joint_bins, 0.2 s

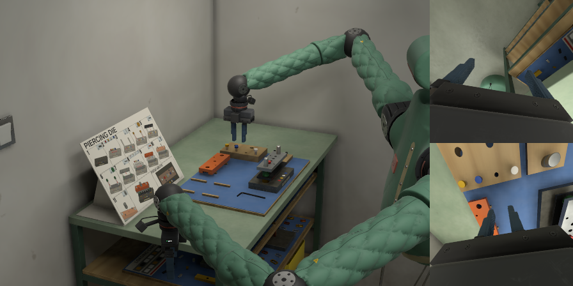R joints -8 107 -3 112 103 -74 -44, 597 -618 122, -1 1 -100, -91 42 1, 29. L joints 71 33 -75 95 74 -96 59, 814 91 -3, 0 0 -100, 0 -100 0, 110. Torso joints 585. Base. Camera 682 1643 960, 0 -94 -35, -100 0 0

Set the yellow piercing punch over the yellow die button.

112 127 139 107 131 127 110 74 128 128 128 128 128 128 128 255 128 128 128 128
